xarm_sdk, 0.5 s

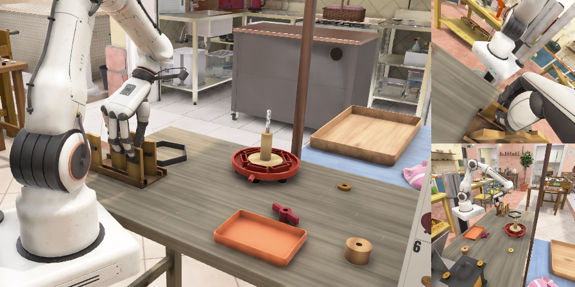R 348 259 109, 0 0 -100, -94 -34 0, 7, tips 22 51 176, 34 80 178, 9 80 177, -14 58 85, -30 58 76. Base. Camera -152 -791 589, 56 74 -37, 80 -59 2
arm.set_servo_cartesian([348.0, 259.2, 108.6, -180.0, 0.2, -69.8])
arm.set_gripper_position(45)
arm.move_thumb(21.6, 51.4, 175.8)
arm.move_index(33.9, 79.8, 177.9)
arm.move_middle(8.9, 80.0, 177.4)
arm.move_ring(-13.7, 57.9, 84.6)
arm.move_little(-30.1, 57.6, 76.4)
base.move(0.0, 0.0, 0.0)

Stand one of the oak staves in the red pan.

arm.set_servo_cartesian([371.6, 232.7, 152.3, -179.9, 0.3, -60.7])
arm.set_gripper_position(0)
arm.move_thumb(23.3, 64.4, 171.5)
arm.move_index(32.5, 73.1, 175.8)
arm.move_middle(8.4, 73.5, 174.6)
arm.move_ring(-14.4, 60.5, 79.4)
arm.move_little(-30.7, 59.6, 71.9)
base.move(-0.1, -0.2, 0.0)
